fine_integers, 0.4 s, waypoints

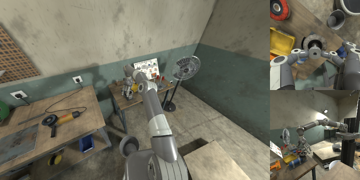R 814 96 152, 0 0 -100, -81 58 0, 33, tips 0 -29 157, 30 95 176, 0 27 160, -30 101 174. Base. Head -8 43. Camera 23 144 876, 73 -11 -68, -15 -99 0
81394,9570,15153,14359,-27932,43,3313,0,-2933,15733,3034,9503,17561,0,2710,16005,-3034,10145,17428,0,0,0,-1483,7425

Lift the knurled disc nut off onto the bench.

80545,10531,16534,11699,-29247,-73,1813,0,-2151,15428,3034,9513,17553,0,1489,15484,-3034,10750,17009,-3,0,1,-1464,7424
